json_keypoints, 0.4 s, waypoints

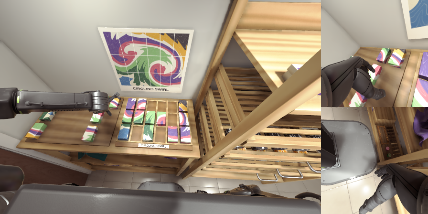R 82 -216 512, -49 -34 -80, 66 46 -60, 81, tips 13 -10 103, 18 89 104, 3 90 105, -11 90 102, -24 88 86. L 470 311 969, 9 -7 -99, -52 -85 2, 34, tips 13 -7 105, 12 -71 106, 5 -37 62, -9 -34 55, -18 -34 49. Base. Camera 126 4 1488, 60 3 -80, 5 -100 0
{"right": {"points": [141.3, -174.8, 608.3, 49.2, -239.1, 542.6, 115.1, -193.0, 482.1], "thumb": [12.6, -10.4, 103.3], "index": [17.7, 89.1, 104.2], "middle": [3.3, 89.7, 105.3], "ring": [-10.5, 90.0, 102.2], "little": [-23.7, 87.9, 85.7]}, "left": {"points": [459.6, 319.8, 1088.1, 456.0, 288.2, 969.3, 484.2, 334.3, 968.4], "thumb": [12.5, -7.3, 104.7], "index": [12.3, -71.0, 105.6], "middle": [5.3, -36.8, 62.1], "ring": [-8.6, -33.6, 55.3], "little": [-18.5, -33.6, 49.2]}, "base": [0.0, 0.0, 0.000]}

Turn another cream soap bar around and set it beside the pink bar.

{"right": {"points": [141.2, -174.7, 608.3, 49.1, -239.0, 542.6, 115.1, -193.0, 482.2], "thumb": [12.5, -10.3, 103.3], "index": [17.8, 89.0, 104.3], "ring": [-10.6, 89.9, 102.2], "little": [-23.7, 87.8, 85.8]}, "left": {"points": [479.7, 399.0, 1042.2, 487.2, 372.0, 922.4, 489.4, 426.0, 922.5], "thumb": [12.4, -7.4, 104.7], "index": [12.2, -71.0, 105.6], "middle": [5.3, -36.2, 61.7], "ring": [-8.7, -33.3, 54.7], "little": [-18.2, -33.9, 48.5]}, "base": [0.1, 0.2, 0.000]}
